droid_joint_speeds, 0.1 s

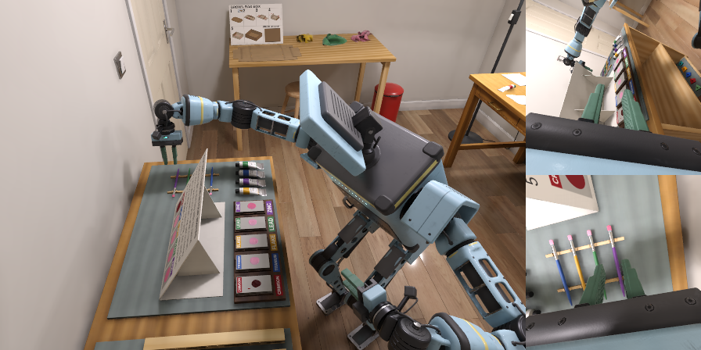R joints 141 61 -94 46 -76 97 -73, 583 -585 139, 13 24 -96, 87 -49 0, 26. L joints 70 72 -24 114 -29 71 -149, 416 231 192, -13 -97 -21, -12 22 -97, 28. Torso joints 258. Base. Camera 887 565 972, -42 -65 -63, -83 55 -1

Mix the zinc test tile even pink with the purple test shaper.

[0.04, -0.03, 0.01, -0.07, -0.02, 0.06, -0.03, 0.76, 0.01, -0.01, -0.01, 0.00, -0.01, 0.00, 0.01, 0.74, 0.000, 0.000, 0.000, 0.00]
